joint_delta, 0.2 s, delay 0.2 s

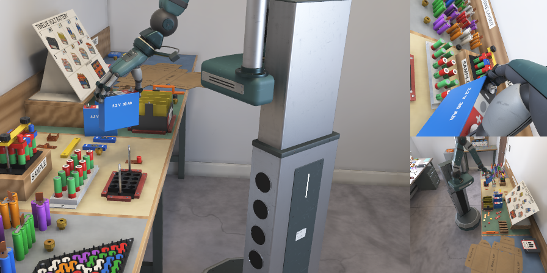R joints -74 18 137 -15 -21, 185 433 1036, 24 3 -97, -1 100 3, 96, tips 16 -8 123, 22 113 119, 4 112 123. Torso joints 746. Base. Camera -934 1052 1431, 71 -59 -37, -63 -78 4

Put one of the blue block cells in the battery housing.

R501497502500499494t498538500i499472506m499476502 B500500430
